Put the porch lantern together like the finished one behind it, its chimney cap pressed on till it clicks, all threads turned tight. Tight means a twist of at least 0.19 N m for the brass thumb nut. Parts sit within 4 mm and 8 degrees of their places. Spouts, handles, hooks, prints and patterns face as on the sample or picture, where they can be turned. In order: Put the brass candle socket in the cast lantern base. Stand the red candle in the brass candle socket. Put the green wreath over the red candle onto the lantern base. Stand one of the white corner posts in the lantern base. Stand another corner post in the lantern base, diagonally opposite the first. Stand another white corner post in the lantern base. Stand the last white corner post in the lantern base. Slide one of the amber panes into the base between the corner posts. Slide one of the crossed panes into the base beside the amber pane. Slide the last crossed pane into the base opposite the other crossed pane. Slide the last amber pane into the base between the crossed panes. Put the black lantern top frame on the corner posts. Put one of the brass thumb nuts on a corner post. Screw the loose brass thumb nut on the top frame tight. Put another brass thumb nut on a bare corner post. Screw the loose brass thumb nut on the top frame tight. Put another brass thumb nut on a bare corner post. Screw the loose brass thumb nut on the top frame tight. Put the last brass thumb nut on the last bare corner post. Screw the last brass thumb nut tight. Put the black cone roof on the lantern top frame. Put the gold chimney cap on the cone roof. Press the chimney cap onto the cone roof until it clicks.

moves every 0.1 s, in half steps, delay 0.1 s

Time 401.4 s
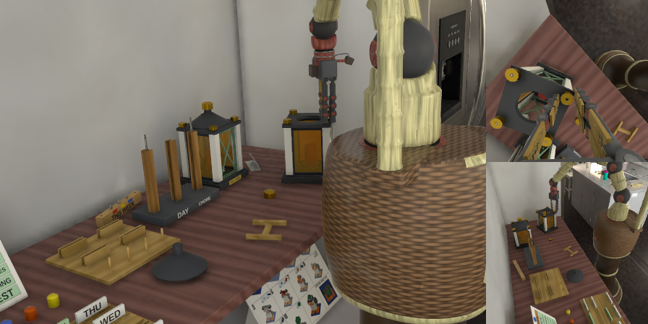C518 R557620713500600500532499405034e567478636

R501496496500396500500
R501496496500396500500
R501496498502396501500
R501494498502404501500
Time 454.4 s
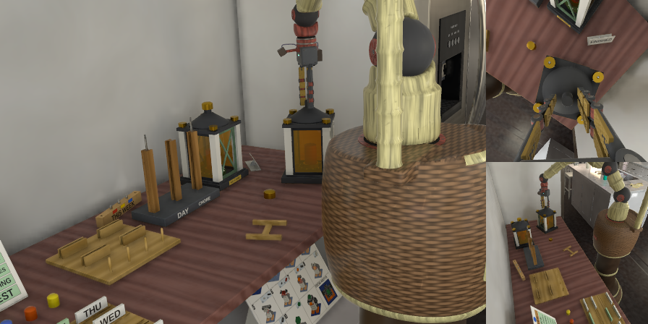C518 R546611732500600500490500600051e561485644

hold
hold
R501478496
R499458494
R494434488
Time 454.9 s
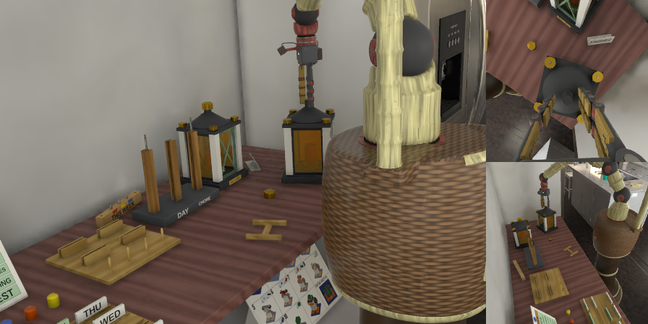C518 R546609732500600500490500600051e562484643

R481426475
R458442452
R439478426
R430502415
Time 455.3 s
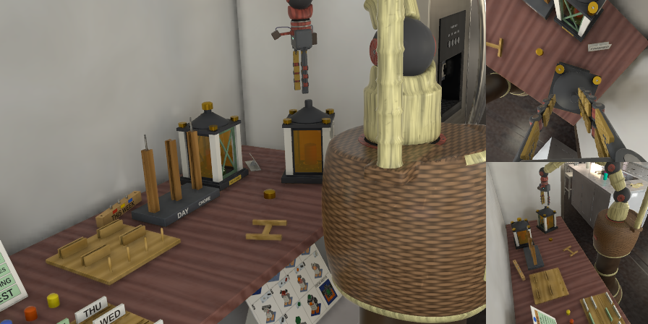C518 R540597725500600500490500600051e560475636

R430510418
R434522423
R439540426
R449560436
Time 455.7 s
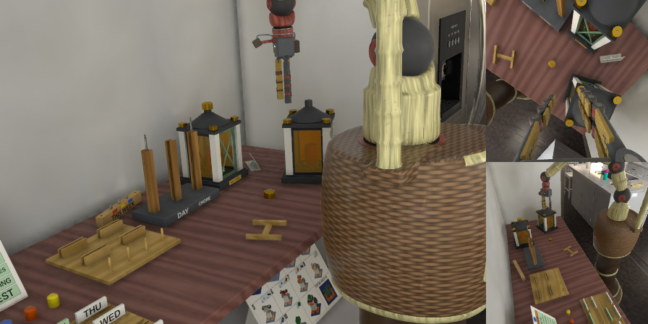C518 R525601707501600500490500600051e554470627

R457578446
R465588456
R468594461
R471592465
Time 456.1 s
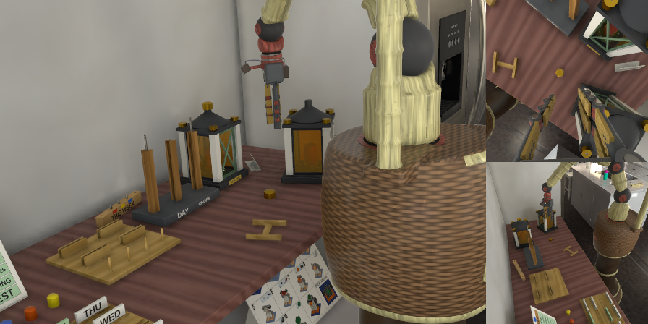C518 R516619697501600500490501600051e547475627

R475594466
R476596469
R479596471
R484594477
